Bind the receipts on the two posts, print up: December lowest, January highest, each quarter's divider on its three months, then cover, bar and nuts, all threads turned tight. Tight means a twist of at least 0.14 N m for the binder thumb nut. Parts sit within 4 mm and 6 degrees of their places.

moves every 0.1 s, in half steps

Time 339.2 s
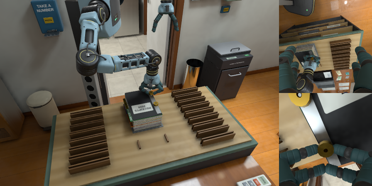C540 R513664444500600500401500514017t519483609i519518609m481506603r481494603e442597417 L534598507501597477600500507112t519566631i519434631m481434631r481566631e522540596

R500506503500506500500
R504504499500546500500
R510502497500590500500
R516500491499626498500
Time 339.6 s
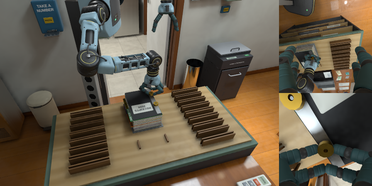C540 R514665444500600500406500533017t519483609i519518609m481506603r481494603e443599418 L534598507501597477600500507112t519566631i519434631m481434631r481566631e522540596

R516500488499640498500
R513500483500644500500
R509500481500646500500
R505500479500646500500
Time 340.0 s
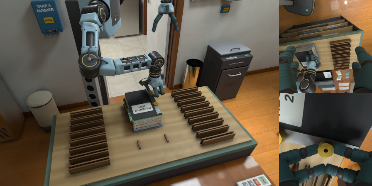C540 R516665441499600500459500591017t519483609i519518609m481506603r481494603e443603420 L534598507501597477600500507112t519566631i519434631m481434631r481566631e522540596

R500500480500646500500e493528517
R495498479500646500500e488530518
R490498480500646500500
R486500483500646500500
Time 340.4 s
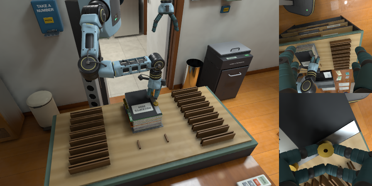C540 R516665437499600501541499591017t519483609i519518609m481506603r481494603e441608423 L534598507501597477600500507112t519566631i519434631m481434631r481566631e523540596

R482498486497646500500
R480498490497644500500
R478498494498644501500
R476500498500646500500e478544538
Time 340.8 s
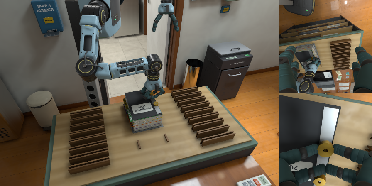C540 R514665435500600500595500532017t519483609i519517609m481506603r481494603e437612426 L534598507501597477600500507112t519566631i519434631m481434631r481566631e522540596

R475498503500646500500
R476498508500646500500
R478498511500646500500
R480500517500646500500e489538543
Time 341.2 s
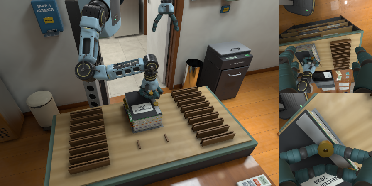C540 R510665435500600501587500451017t519483609i519517609m481506603r481494603e434620434 L534598507501597477600500507112t519566631i519434631m481434631r481566631e522540596

R484498519498646501500e490520524
R486498522498646501500e493504507
R492498523500646500500e496502505
R496498525500646500500e500502503
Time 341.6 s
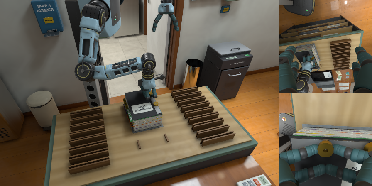C540 R508665439500600500522500402017t519483609i519517609m481506603r481494603e432623437 L534598507501597477600500507112t519566631i519434631m481434631r481566631e522540596

R500500524500646500500t500508495i500487491e506506505
R506500523500646500500t500503499i500495498m500499500r500501500e512506503
R510498520500638500500t500499500i500501500m500501500r500499500e517516517
R508498514500596500500t500497500i500503500m500503500r500497500e514516517
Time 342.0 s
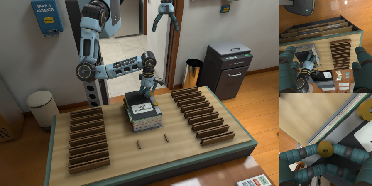C540 R508665442500600500443500418019t519482609i519518609m481506604r481493604e433624439 L534598507501597477600500507112t519566631i519434631m481434631r481566631e522540596

R503500508500542500500t500495500i500505500m500505500r500495500
R495500496500466500500t500493500i500507500m500513503r500487503
R490498490500406500500m500513504r500487504
R487498482500366500500t500498500i500502500m500511505r500489505
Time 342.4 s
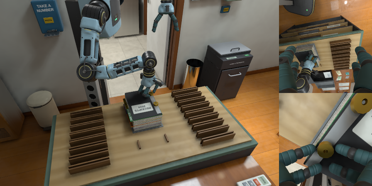C540 R509665442500600500443500418032t519476609i519525609m481516606r481484606e433623437 L534598507501597477600500507112t519566631i519434631m481434631r481566631e522540596

R489498481500352500500t500501500i500499500m500507503
R495498479500348500500r500496502
R502498479500348500500
R508498480500346500500
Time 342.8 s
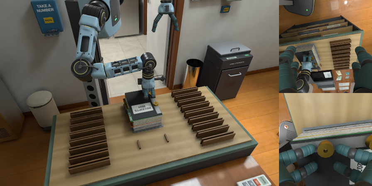C540 R508665438500600500525500403031t519476609i519524609m481523609r481477609e432613427 L534598507501597477600500507112t519566631i519434631m481434631r481566631e522540596

R512498482502346499500
R514498485502346499500
R516498488500348500500
R520498493500348500500
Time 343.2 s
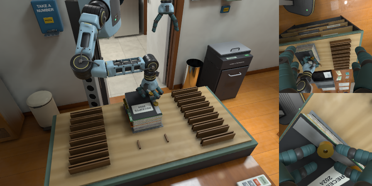C540 R510665435500600500591500458031t519476609i519524609m481523609r481477609e435604421 L534598507501597477600500507112t519566631i519434631m481434631r481566631e522540596

R522498499500348500500
R522498504500346500500
R521496509500346500500
R518496514500346500500
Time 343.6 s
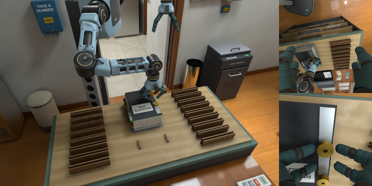C540 R514665435500600500595500532031t519476609i519524609m481523609r481477609e440601419 L534598507501597477600500507112t519566631i519434631m481434631r481566631e522540596

R516498518500346500500
R511498522500346500500
R508498524500346500500
R502498526500348500500
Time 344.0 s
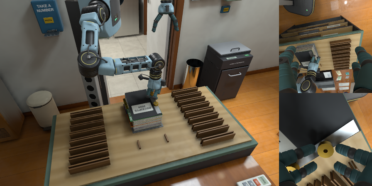C540 R517665438499600500524500597031t519476609i519524609m481523609r481477609e444600418 L534598507501597477600500507112t519566631i519434631m481434631r481566631e522540596

R497498527500348500500
R492498526500348500500
R486498522500346500500
R482498520500346500500
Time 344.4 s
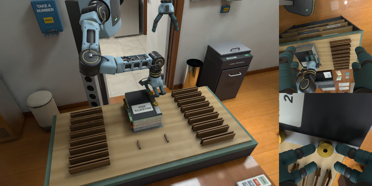C540 R516665442499600500451500587031t519476609i519524609m481523609r481477609e445597418 L534598507501597477600500507112t519566631i519434631m481434631r481566631e522540596

R479498515500346500500
R477498512500346500500
R476498508500354500500t500506500i500494500m500495501r500506501
R481498504500394500500t500503499i500497498m500498499r500503499
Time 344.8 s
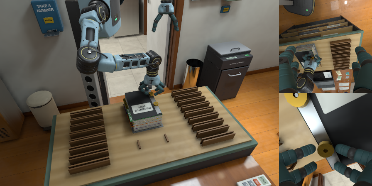C540 R513665444500600499401500517030t519477609i519524609m481523609r481477609e444593416 L534598507501597477600500507112t519566631i519434631m481434631r481566631e522540596

R490500503500440500500t500508495i500488493m500489494r500511494
R494498502500476500500t500505500i500495500m500495500r500505500
Rt500499501i500499501
Ri500502502m500498503r500502503
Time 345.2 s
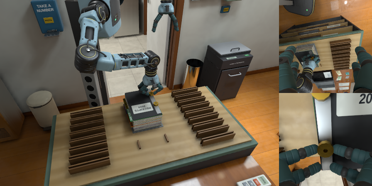C540 R511665444500600499402500480020t519482609i519519609m481515607r481485608e443591415 L534598507501597477600500507112t519566631i519434631m481434631r481566631e522540596

Rt500504497i500493496m500496498r500505498
Rt500512492i500484488m500487489r500514489
Rt500517487i500477480m500481481r500519481
R504498502500526500500m500484485r500516485
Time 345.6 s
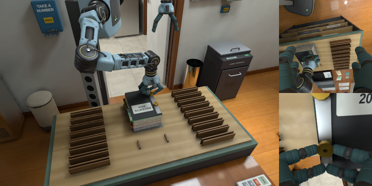C540 R511665444500600499402500480017t519483607i519517608m481506601r481495601e443591415 L534598507501597477600500507112t519566631i519434631m481434631r481566631e522540596

R511498502500574500500t500516489i500477481m500489493r500510493
R517498500500618500500i500478482m500491495r500509495
R519498496500642500500t500515490i500479483m500491496r500508495
R519498492500650500500t500514491i500479484m500492495
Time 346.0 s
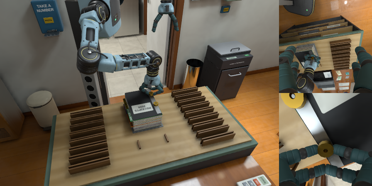C540 R514665444499600500405499532016t519484608i519517608m481505602r481495603e444594416 L534598507501597477600500507112t519566631i519434631m481434631r481566631e522540596

R517498486499654498500t500513492i500480485r500508495
R513498483499654498500t500512492i500481486m500493495r500507495
R509498481499654498500t500512493i500482487m500494496r500506496e498524511
R505498479500654500500t500511493i500483488m500495497r500505496
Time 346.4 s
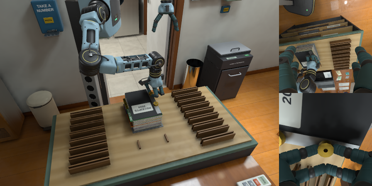C540 R516665441500600500464500593017t519484608i519517608m481505603r481495603e445598418 L534598507501597477600500507112t519566631i519434631m481434631r481566631e522540596

R499498478500654500500m500496497
R492498479500654500500t500510494i500484489r500504497
R489498481500654500500m500497497
R483498483500654500500i500485490r500503497
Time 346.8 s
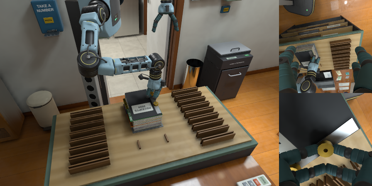C540 R516665437500600501549500587017t519484608i519517608m481506604r481494604e442600419 L534598507501597477600500507112t519566631i519434631m481434631r481566631e523540596

R481498487500652500500t500509494
R477498492498652501500
R475498496498654501500m500497498r500503498
R474498502500654500500
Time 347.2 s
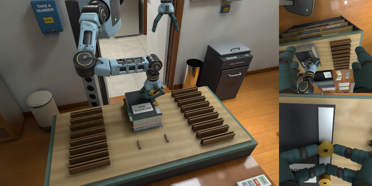C540 R513665435500600501598500518017t519483608i519517609m481506603r481494604e439600419 L534598507501597477600500507112t519566631i519434631m481434631r481566631e523540596

R475498506500654500500e472526515
R477498512500654500500
R479498515500654500500
R482498520500654500500
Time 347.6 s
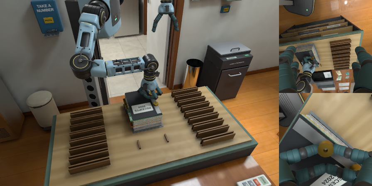C540 R509665436500600501576500435017t519483608i519517609m481506604r481494604e434605422 L534598507501597477600500507112t519566631i519434631m481434631r481566631e523540596

R488498524500654500500
R492498526500654500500
R497498527500654500500
R502498526500654500500t500505497i500492495m500498498r500502498
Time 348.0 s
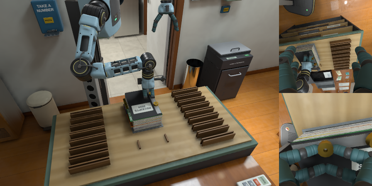C540 R508665440501600500499500400017t519483608i519517609m481506604r481494604e431614429 L534598507501597477600500507112t519566631i519434631m481434631r481566631e522540596

R508498524500654500500t500499500i500500499m500500499r500500499
R508498519500626500500t500498500i500502500m500502500r500498500
R507498513500576500500t500496500i500504500m500504500r500496500
R500500503500506500500t500493500i500507500m500512502r500487502
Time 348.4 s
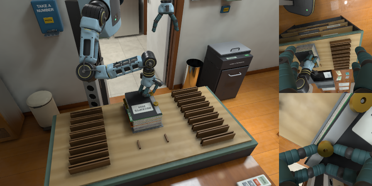C540 R509665443501600500431501427022t519481609i519520609m481508604r481492604e433624438 L534598507501597477600500507112t519566631i519434631m481434631r481566631e522540596

R491500494498434501500t500493501i500507501m500513504r500486504e494468465
R488500487498384501500t500497500i500504500m500512504r500488504e490446441
R489498481500356500500t500501500i500499500m500508503r500493503
R494498477500348500500i500498500r500496502
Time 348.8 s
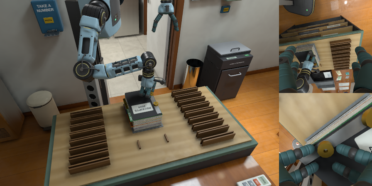C540 R508665441500600499474500403033t519475609i519525609m481521608r481479608e432617431 L534598507501597477600500507112t519566631i519434631m481434631r481566631e522540596

R499498478500348500500t500501500m500503501
R505498479500348500500
R509498481500348500500m500501501
R513496483500346500500
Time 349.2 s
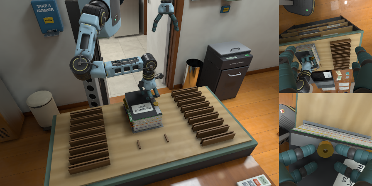C540 R509665437500600500558500418030t519476609i519523609m481523608r481477609e433607423 L534598507501597477600500507112t519566631i519434631m481434631r481566631e522540596

R518496487500346500500
R521496492500346500500
R522498496500346500500
R521498502500346500500
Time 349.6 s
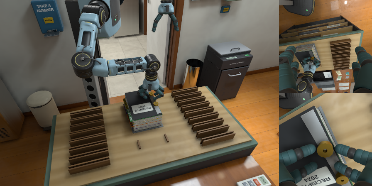C540 R512665435500600500600500493030t519476609i519523609m481524609r481477609e437601419 L534598507501597477600500507112t519566631i519434631m481434631r481566631e522540596

R520498508500348500500
R519498513500348500500
R517498517500348500500
R512498521500346500500
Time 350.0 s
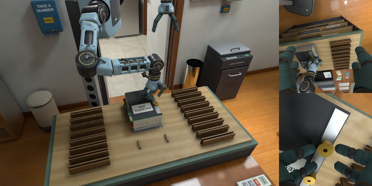C540 R515665436500600500577500564030t519476609i519523609m481524609r481477609e442600418 L534598507501597477600500507112t519566631i519434631m481434631r481566631e522540596

R508498524500346500500
R503498525500346500500
R499498526500346500500
R493498525500346500500
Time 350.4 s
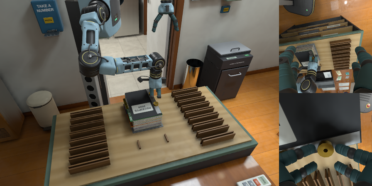C540 R517665440499600500488500599030t519476609i519523609m481524609r481477609e445598418 L534598507501597477600500507112t519566631i519434631m481434631r481566631e522540596

R488498524500346500500
R484498522500348500500
R480498520500348500500
R478498514500348500500
